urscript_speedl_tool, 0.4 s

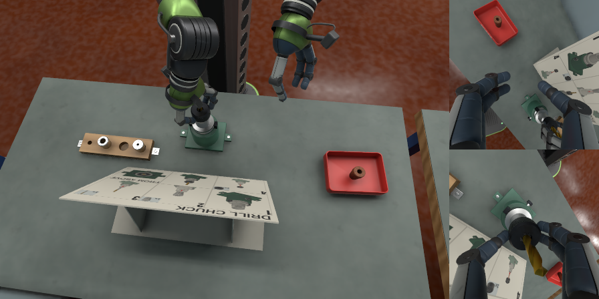R -83 604 357, 16 98 15, 69 -22 69, 43, tips 0 -31 145, 12 29 147, -12 29 146. L 131 488 344, 12 90 -43, -70 -23 -67, 45, tips 0 32 145, 12 -30 146, -12 -30 146. Base. Camera 762, -3 93 38, 100 3 0

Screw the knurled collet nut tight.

speedl(in_tool([0.005, 0.001, 0.001, -0.01, -0.42, 1.94]), a=5) # right
rq_move(198) # right
set_thumb([0.000, -0.003, 0.001]) # right
set_index([0.000, 0.000, 0.000]) # right
set_middle([0.000, 0.000, 0.000]) # right
speedl(in_tool([0.000, 0.000, 0.000, 0.00, 0.00, 0.00]), a=5) # left
rq_move(164) # left
set_thumb([0.000, 0.000, 0.000]) # left
set_index([0.000, 0.000, 0.000]) # left
set_middle([0.000, 0.000, 0.000]) # left
set_base([0.000, 0.000, 0.000])
